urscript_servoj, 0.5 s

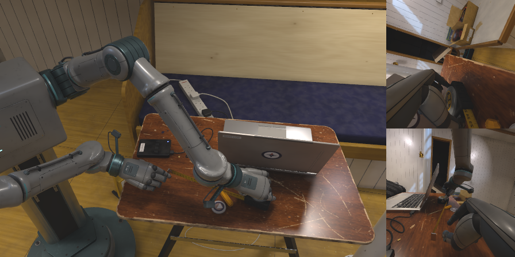R joints 97 -4 67 107 -6 69 -54, 404 292 804, 14 66 -74, 92 18 34, 1, tips 15 33 122, 16 62 122, 6 36 87, -8 31 78, -18 32 70. L joints 128 16 -3 81 78 44 -117, 636 461 791, -15 50 -85, -89 -45 -10, 43, tips 14 -3 123, 16 -90 122, 7 -31 74, -8 -28 67, -16 -30 59. Torso joints 666. Camera 927 -23 1552, -56 47 -68, 65 76 -2
servoj([1.6929, -0.0617, 1.1647, 1.8589, -0.1054, 1.2090, -0.9460]) # right
rq_move(251) # right
set_thumb([0.015, 0.033, 0.122]) # right
set_index([0.016, 0.062, 0.122]) # right
set_middle([0.006, 0.036, 0.087]) # right
set_ring([-0.008, 0.031, 0.078]) # right
set_little([-0.018, 0.032, 0.070]) # right
servoj([2.2288, 0.2718, -0.0607, 1.4122, 1.3669, 0.7639, -2.0334]) # left
rq_move(138) # left
set_thumb([0.014, -0.003, 0.123]) # left
set_index([0.016, -0.090, 0.122]) # left
set_middle([0.007, -0.031, 0.074]) # left
set_ring([-0.008, -0.028, 0.067]) # left
set_little([-0.016, -0.030, 0.059]) # left
set_torso([0.666])

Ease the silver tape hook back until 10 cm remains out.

servoj([1.6696, -0.1183, 1.1470, 1.8276, -0.1330, 1.2604, -0.9328]) # right
set_index([0.015, 0.062, 0.122]) # right
set_little([-0.018, 0.032, 0.071]) # right
servoj([2.2280, 0.2741, -0.0602, 1.4102, 1.3705, 0.7638, -2.0394]) # left
rq_move(178) # left
set_thumb([0.019, -0.047, 0.112]) # left
set_index([0.019, -0.048, 0.118]) # left
set_middle([0.007, -0.033, 0.070]) # left
set_ring([-0.008, -0.029, 0.062]) # left
set_little([-0.017, -0.031, 0.057]) # left
set_torso([0.663])
